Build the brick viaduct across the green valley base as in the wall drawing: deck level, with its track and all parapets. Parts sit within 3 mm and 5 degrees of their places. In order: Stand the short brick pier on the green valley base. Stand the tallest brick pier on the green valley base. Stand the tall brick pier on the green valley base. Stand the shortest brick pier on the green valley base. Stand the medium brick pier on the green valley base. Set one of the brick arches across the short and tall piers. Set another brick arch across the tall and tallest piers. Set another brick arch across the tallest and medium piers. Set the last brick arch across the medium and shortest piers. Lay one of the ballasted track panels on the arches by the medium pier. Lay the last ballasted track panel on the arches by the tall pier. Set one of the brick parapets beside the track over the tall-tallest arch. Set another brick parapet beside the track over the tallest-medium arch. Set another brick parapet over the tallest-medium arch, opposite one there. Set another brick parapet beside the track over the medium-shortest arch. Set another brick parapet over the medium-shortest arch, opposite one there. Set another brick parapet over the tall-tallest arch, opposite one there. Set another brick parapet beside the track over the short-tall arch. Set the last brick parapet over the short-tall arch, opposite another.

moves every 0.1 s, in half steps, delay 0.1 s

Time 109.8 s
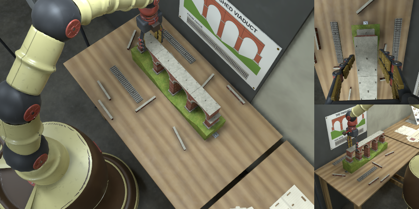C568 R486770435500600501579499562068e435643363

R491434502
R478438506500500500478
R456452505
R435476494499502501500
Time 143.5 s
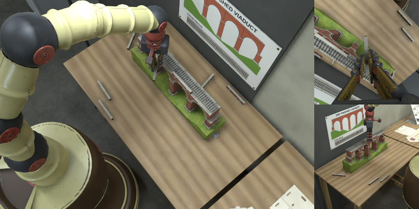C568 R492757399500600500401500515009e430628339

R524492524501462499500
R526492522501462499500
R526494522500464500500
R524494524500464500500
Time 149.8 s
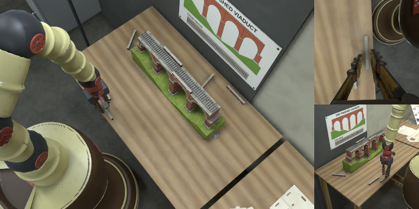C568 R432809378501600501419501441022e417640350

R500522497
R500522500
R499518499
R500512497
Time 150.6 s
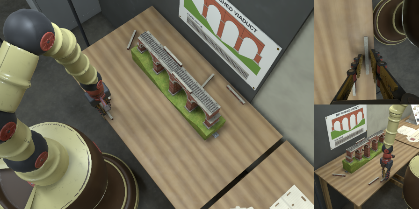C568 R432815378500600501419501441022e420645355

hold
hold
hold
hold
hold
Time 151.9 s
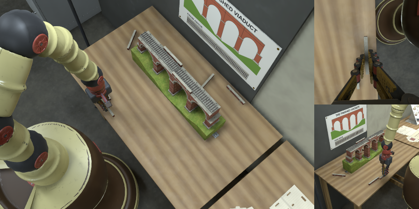C568 R435807379500600501419501441009e419640351

R566432532
R572434532
R572434532
R572434532
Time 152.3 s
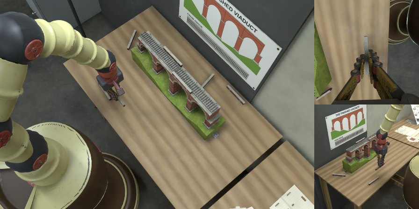C568 R450793386500600501420500440009e420633343

R572434532
R571434530499498499500
R571434530
R572434532
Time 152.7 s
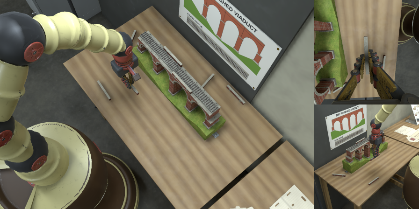C568 R465778394500600500421501439009e422630341

R572434532
R572434532
R571436530500498500500
R571440530
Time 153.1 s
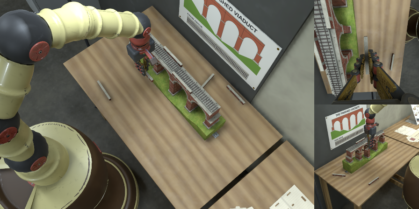C568 R481765401500600500421500439009e426629341

R571448530
R562472527
R549498521
R531516513
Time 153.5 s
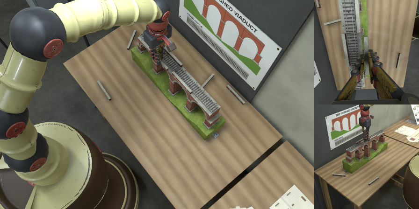C568 R495757408500600500421500439009e432630344

R514522504
R503514497
hold
hold
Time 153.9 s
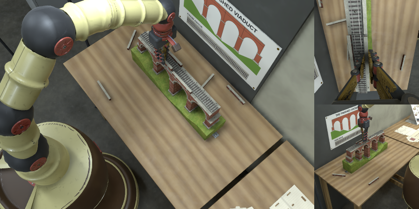C568 R498760409500600500421500439009e436634347

hold
R503506494
R503514492
R502516493
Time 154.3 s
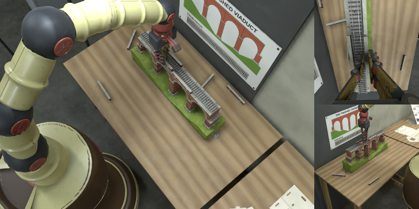C568 R499762409500600500421500439009e436634347

R500510494
R499506496
R500504497
R500502497
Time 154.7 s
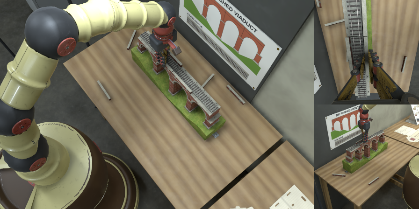C568 R499764408500600500421500439009e437635347

R500502497
hold
hold
R499498496500498500510
R499498496500498500508
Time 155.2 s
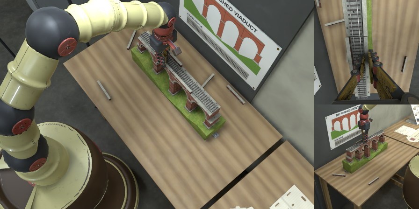C568 R499765409500600500421501438009e438635348

hold
hold
hold
hold
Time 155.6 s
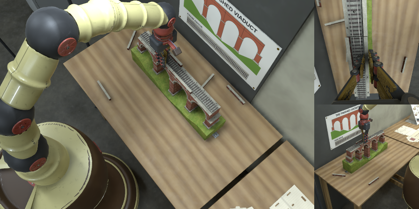C568 R499765408500600500422500438013e437635348

hold
hold
R497490497
R493478498
R478468496500502500504
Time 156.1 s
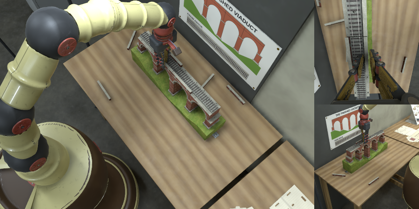C568 R499765408500600500422500438017e437635348

R458468492
R439482493501502499500
R423508492
R416534490499502501500
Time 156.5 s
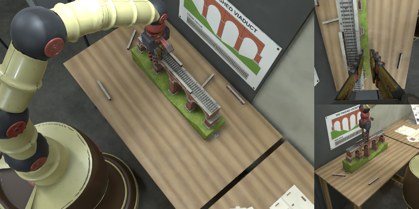C568 R490760408501600501421501439017e430630344

R420552492500504503500
R424560491
R423562489501502501500
R421562491
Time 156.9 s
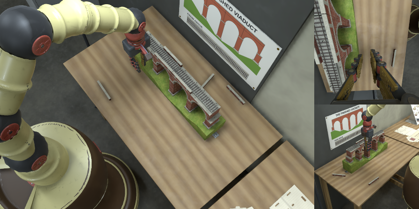C568 R473770406501600500420501441021e425630345

R421562491500502500500
R423562489500504500500
R424562491
R424564491501502501500
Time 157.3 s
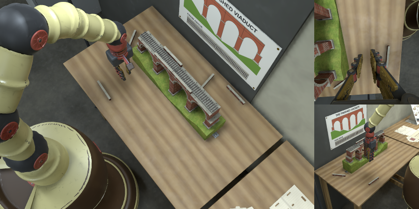C568 R456785405501600500418501442021e421634349

R423564492
R423562489501502501500
R427556491
R439546493501502501500
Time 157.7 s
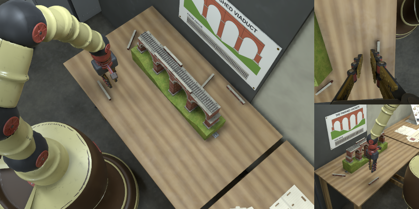C568 R439800403501600500417501444021e417639357

R455536492
R473520494
R489506497
hold
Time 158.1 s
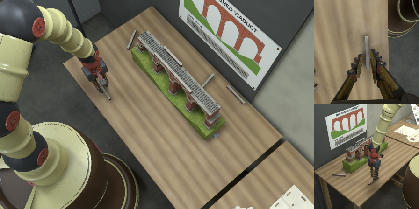C568 R429808402501600500417501444021e414644362

hold
hold
R501506499
R501516499
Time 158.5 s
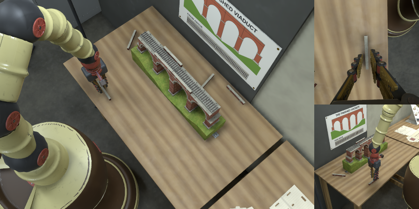C568 R428808402500600500417500444021e414644362

R500522497
R499524499
R499518499
R500512497
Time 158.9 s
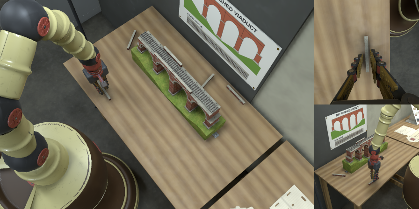C568 R429813403500600500417500444021e415647366

hold
hold
hold
R499496499500500500479
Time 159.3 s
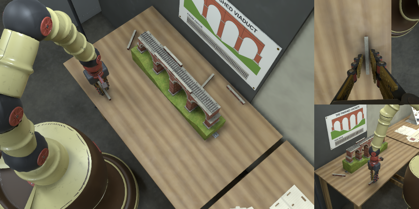C568 R429815403500600500417500444021e416649367

hold
hold
hold
hold
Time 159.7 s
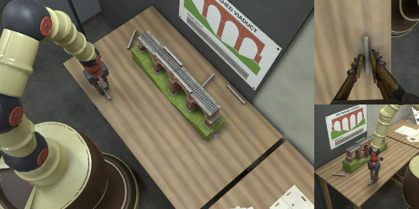C568 R429815403500600500417500444021e416649367

hold
hold
hold
hold
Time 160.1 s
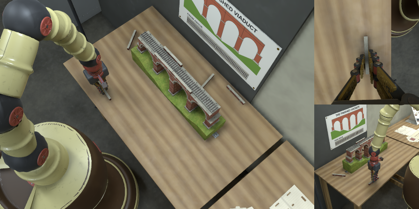C568 R429815403500600500417500444010e416649367

hold
R502488496
R504472499
R514452506
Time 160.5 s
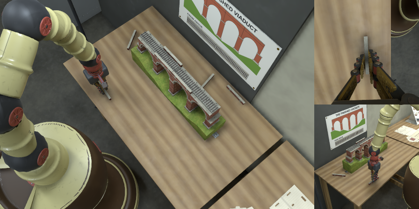C568 R429814403500600500417500444009e416648366

R528436513
R541426522500498500500
R552424528
R561424534500498500500
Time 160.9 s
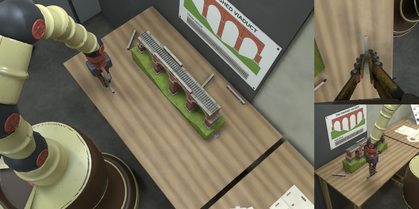C568 R436800406500600501418501443009e416641359

R562424533
R562424533500498500500
R562424533499496499500
R562424533
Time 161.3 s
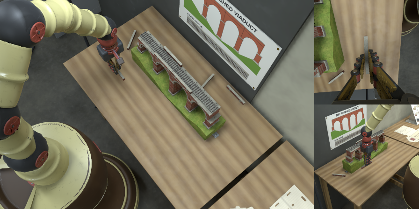C568 R449784414500600501418500442009e418635354

R562426533500498500500
R562424533501498499500
R562424533501498499500
R562428533500496500500
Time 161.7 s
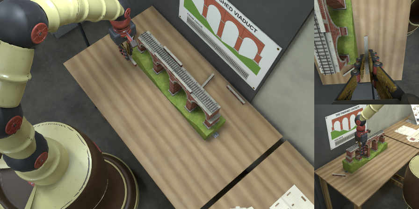C568 R463768422500600501420501441009e421632352

R565434533
R561452531499498499500
R551480527500498497500
R536506519501498499500
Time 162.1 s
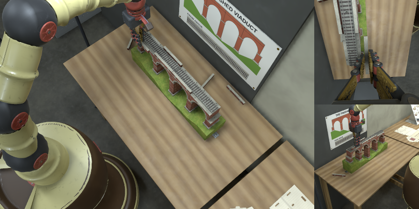C568 R476756429500600500421500439009e426632354

R519520509
R510518502
R503508497
hold
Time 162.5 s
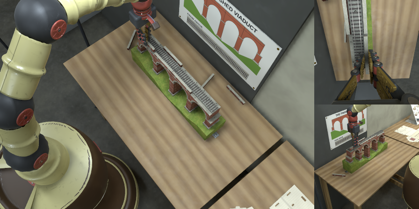C568 R481760432500600501421500438009e430636357

hold
hold
R500506494
R502514493
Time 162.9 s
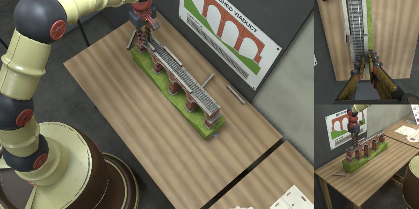C568 R480760432500600501421501438009e430636357

R502516493
R500510494
R499506496
R499504496
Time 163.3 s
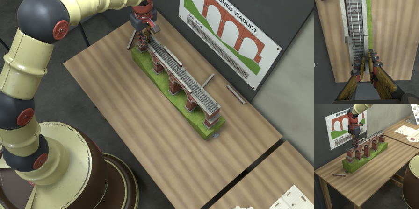C568 R481764431500600501421501438009e430637358

R500502497
R500500497
hold
hold
hold
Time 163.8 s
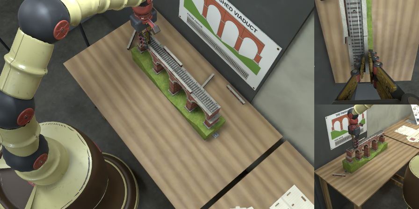C568 R481765431501600501421501438009e431638358

hold
R499498496
hold
hold
R499498496500500500510
R499498496500500500508
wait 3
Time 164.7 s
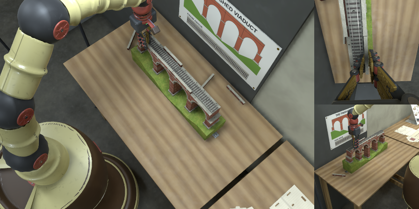C568 R481765431501600500421501438014e431638358

hold
R500490500
R497478503500504500500
R492466510500510500505
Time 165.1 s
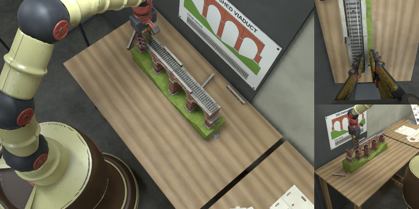C568 R481765431501600500421501438017e431637358

R488464519500516500500
R481472533500524500500
R475484544501530501500
R474494548501534501500
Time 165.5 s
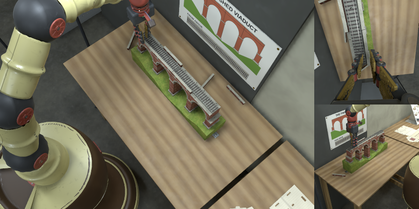C568 R478759436501600500414501448022e429636359

R472500550500538500500
R472510550500538500500
R474524548503534500500
R475546544503532500500
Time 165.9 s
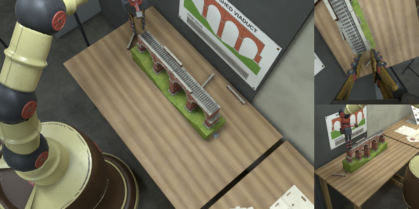C568 R472759447500600500404500474022e427640366

R477568540500530500500
R478584539500530500500
R478592539503528500500
R477594537503528500500
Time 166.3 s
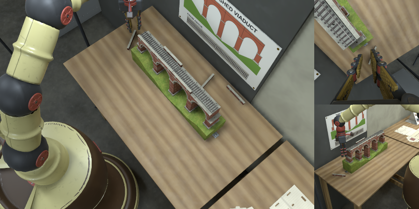C568 R467774457500600499400500497022e428650376

R477594534503528500500
R478592536503528500500
R480586534501526499500
R483572529501522499500
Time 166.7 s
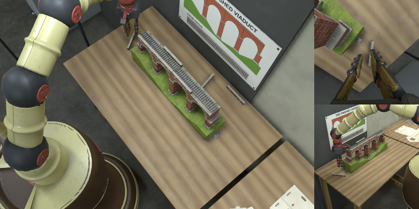C568 R462795466500600500402500518022e429664387

R486554521503516500500
R494530511503510500500
hold
R500496497
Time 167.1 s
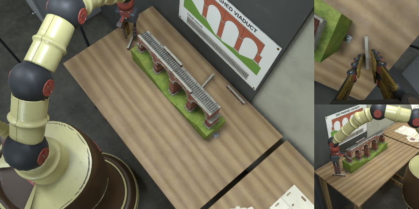C568 R459808472500600499405500531022e429674394

hold
hold
R499506499
R499516499
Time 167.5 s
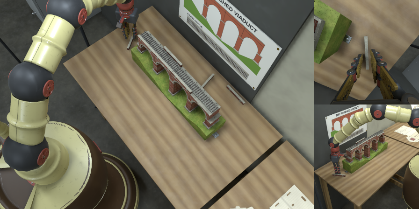C568 R459808472500600500405500531022e429674394

R500524497
R500524497
R500518497
R500508497
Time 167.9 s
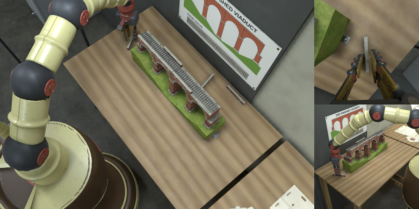C568 R459813472500600500405500531022e429678395

R499502496
R499498496
hold
R500496497501500499478
